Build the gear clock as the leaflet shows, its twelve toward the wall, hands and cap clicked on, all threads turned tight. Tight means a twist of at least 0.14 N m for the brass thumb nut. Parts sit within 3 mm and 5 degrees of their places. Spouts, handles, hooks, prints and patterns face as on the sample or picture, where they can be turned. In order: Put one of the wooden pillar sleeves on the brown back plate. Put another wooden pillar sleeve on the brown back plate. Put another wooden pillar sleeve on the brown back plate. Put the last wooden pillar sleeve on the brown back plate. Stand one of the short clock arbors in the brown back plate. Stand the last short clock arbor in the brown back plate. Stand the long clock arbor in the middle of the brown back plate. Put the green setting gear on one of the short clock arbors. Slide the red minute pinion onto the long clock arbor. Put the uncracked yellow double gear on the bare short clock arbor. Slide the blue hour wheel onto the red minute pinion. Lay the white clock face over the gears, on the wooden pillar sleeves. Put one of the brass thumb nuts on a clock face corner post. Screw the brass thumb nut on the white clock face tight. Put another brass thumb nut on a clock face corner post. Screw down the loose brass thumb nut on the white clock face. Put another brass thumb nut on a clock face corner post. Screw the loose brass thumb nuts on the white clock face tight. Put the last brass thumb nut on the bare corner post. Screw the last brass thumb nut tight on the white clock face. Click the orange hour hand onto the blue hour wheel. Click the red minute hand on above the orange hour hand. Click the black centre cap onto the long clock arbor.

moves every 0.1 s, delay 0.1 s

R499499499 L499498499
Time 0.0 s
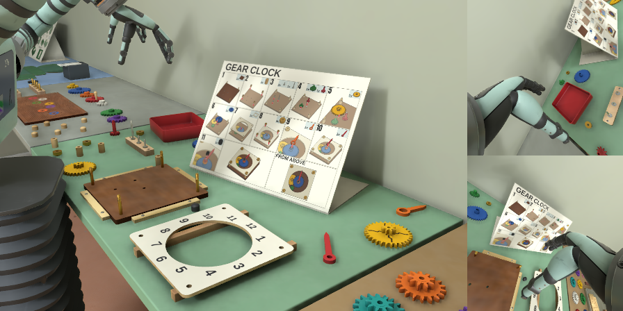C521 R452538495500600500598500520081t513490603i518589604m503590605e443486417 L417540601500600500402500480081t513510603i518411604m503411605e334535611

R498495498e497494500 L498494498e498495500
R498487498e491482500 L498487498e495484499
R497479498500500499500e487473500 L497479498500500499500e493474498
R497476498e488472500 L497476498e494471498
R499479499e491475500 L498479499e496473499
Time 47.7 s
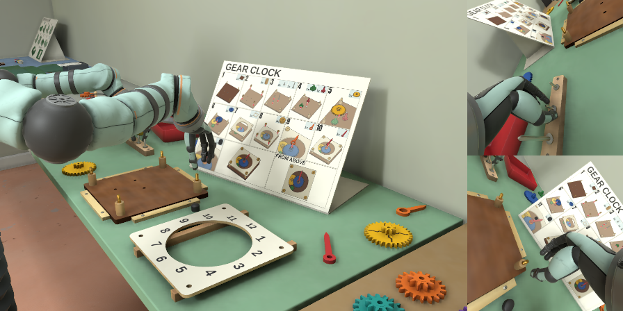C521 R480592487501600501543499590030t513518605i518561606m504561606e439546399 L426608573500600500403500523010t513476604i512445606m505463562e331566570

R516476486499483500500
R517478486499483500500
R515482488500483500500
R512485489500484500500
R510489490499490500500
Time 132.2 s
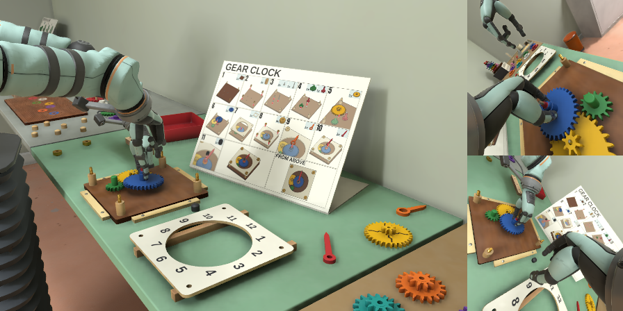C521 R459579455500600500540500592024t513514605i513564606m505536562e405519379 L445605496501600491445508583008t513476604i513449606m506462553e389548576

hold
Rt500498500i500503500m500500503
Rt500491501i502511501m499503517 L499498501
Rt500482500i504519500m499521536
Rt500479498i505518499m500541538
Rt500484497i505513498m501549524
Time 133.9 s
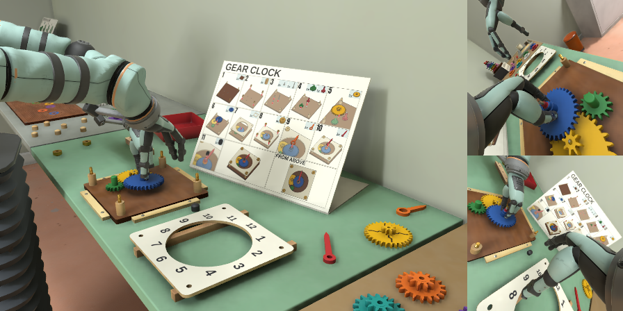C521 R467583451500600500557500582081t512490603i520589604m505590605e407521379 L445605496501600491445508583011t513478605i513447606m506462553e389548576

R523509487500517499500 L498495501t500503500i500498500
R523509487500517499500 L498483501t500507500i500491499m500500502
R523509487500517499500 L498470503i500491499m500500504
R524509487499517499500 L494463515501499500500t500504500m500500505e501473517
R524509487499517499500 L489462529502497500500t500501500i500497500m499500505
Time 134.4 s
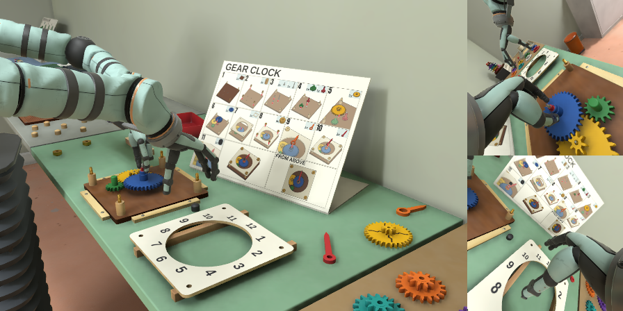C521 R481589444500600501580499560081t512490603i520589604m505590605e410526382 L444596497501600491445508583021t513484605i513438605m506462556e389540581

R523508487500517499500 L485467539502494501500m499500504
R522508487500517499500 L484474545503491501500m500501504
R523509487500518500500 L483479547504491501500m500501503
R524510486499518500500 L483482547504491501500i500501500
R523509487499517499500 L485485543503491501500
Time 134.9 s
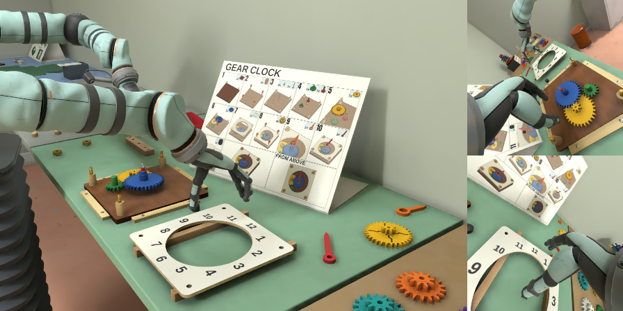C521 R494594437500600501594500533081t512490603i520589604m505590605e414531386 L437582517501600496435504576022t512485605i513437605m505463562e381529597

R521508488499517499500 L487489538503493501500
R518507489500517499500 L489495529502496501500
R516506491500517499500 L492500520
R513505493499517499500 L496501510
R512504494499516499500
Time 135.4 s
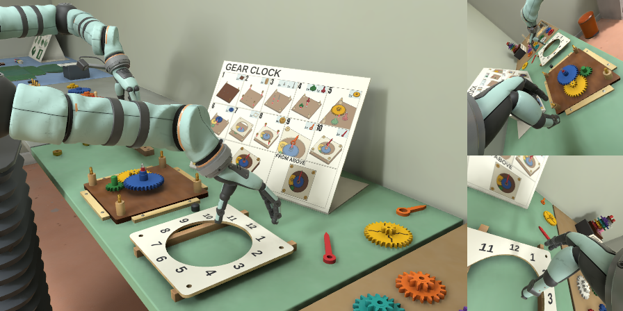C521 R506600431500600501600500498081t512490603i520589604m505590605e420537395 L431579536501600500427501568022t512485605i513437605m505464562e369523610

R515507492500512499500
R518510490500507499500
R515510491499503500500
R509510494
R504506498
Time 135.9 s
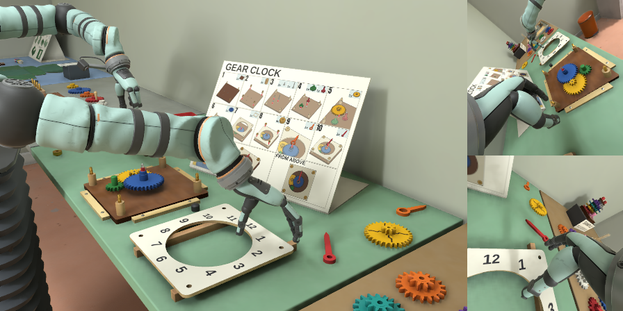C521 R515605426501600500598500482081t512490603i520589604m505590605e424542403 L431579536500600500427500569022t512485605i513437605m505464562e369523610

R500500500500500499500
hold
hold
hold
hold
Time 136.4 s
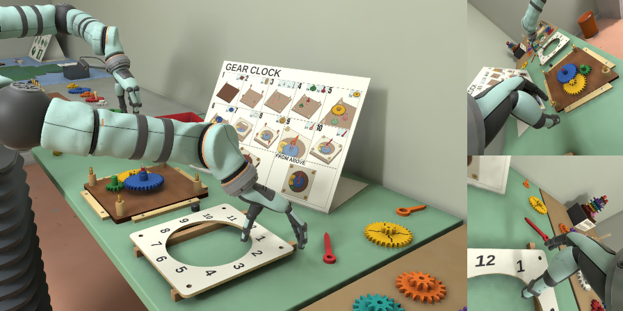C521 R516607426501600500598499482081t512490603i520589604m505590605e425543404 L431579536500600500427500569022t512485605i513437605m505464562e369523610

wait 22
R498501501
R498505502
R498507501
R498506500
R498503500
